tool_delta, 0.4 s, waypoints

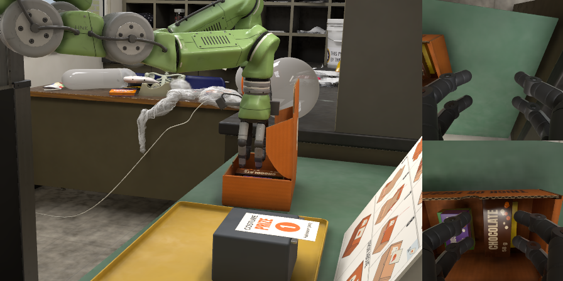R 103 296 1166, -1 100 0, 21 1 98, 52, tips 19 -34 147, 18 35 147, -18 34 147, -18 -34 147. L 135 193 1374, 20 98 -5, 22 0 98, 53, tips 18 34 147, 18 -34 147, -18 -35 146, -18 35 146. Base. Camera 369, 1 22 98, 100 -3 0

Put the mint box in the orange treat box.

R496503530499499500501t500500500i500500500m500500500r500500500 L500499500500500500501t500500500i500500500m500500500r500500500 B500500500
